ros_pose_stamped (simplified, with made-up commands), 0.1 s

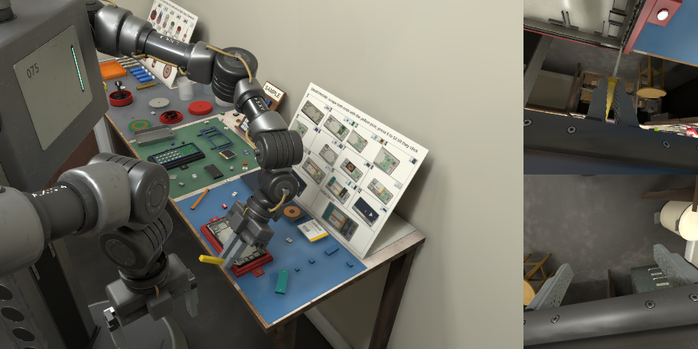R 399 -329 179, 0 0 -100, 73 68 0, 110. L 455 -68 62, -49 -42 -76, 64 -77 0, 11. Base. Camera 613 -728 797, -10 80 -60, 99 12 0
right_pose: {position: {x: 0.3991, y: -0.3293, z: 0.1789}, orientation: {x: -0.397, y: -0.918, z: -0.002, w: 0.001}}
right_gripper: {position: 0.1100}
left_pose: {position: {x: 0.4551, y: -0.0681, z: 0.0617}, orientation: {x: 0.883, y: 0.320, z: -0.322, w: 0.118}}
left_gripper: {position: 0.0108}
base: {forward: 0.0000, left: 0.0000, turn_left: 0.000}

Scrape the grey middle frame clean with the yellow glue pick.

right_pose: {position: {x: 0.3999, y: -0.3292, z: 0.1787}, orientation: {x: -0.397, y: -0.918, z: -0.001, w: 0.001}}
left_pose: {position: {x: 0.4671, y: -0.0578, z: 0.0586}, orientation: {x: 0.882, y: 0.321, z: -0.323, w: 0.118}}
left_gripper: {position: 0.0000}
